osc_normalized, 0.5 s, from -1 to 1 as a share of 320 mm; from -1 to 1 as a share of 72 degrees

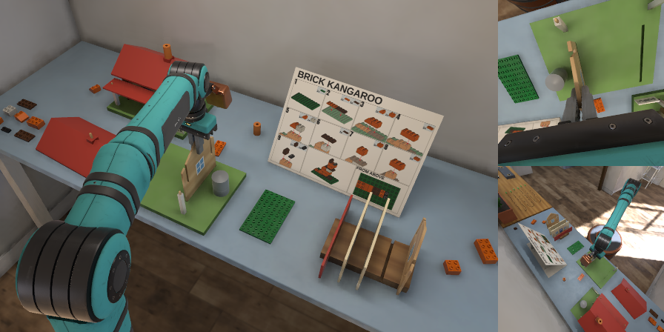R 617 293 159, 0 0 -100, -16 99 0, 5. Base. Camera 51 -311 977, 54 41 -74, 60 -80 0

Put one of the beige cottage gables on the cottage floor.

[-0.001, -0.002, -0.031, 0.000, 0.000, 0.000, 1.00, 0.000, 0.000, 0.000]
